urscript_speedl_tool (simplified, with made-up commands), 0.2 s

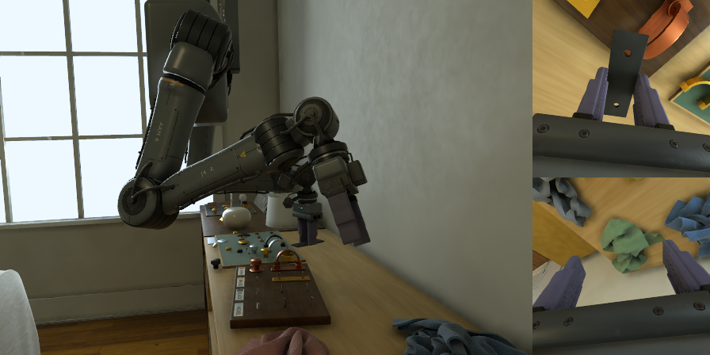R 139 160 649, 24 90 -37, 34 28 90, 94. L 124 327 1294, 0 100 0, -55 0 84, 33. Base. Camera 448, 0 9 100, 100 3 0

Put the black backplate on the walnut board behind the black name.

right: speedl(in_tool([0.000, 0.000, 0.000, 0.00, 0.00, 0.00]), a=5)
right: rq_move(0)
left: speedl(in_tool([0.202, -0.183, -0.014, 0.00, 0.04, 0.73]), a=5)
left: rq_move(191)
set_base([0.000, 0.000, 0.00])
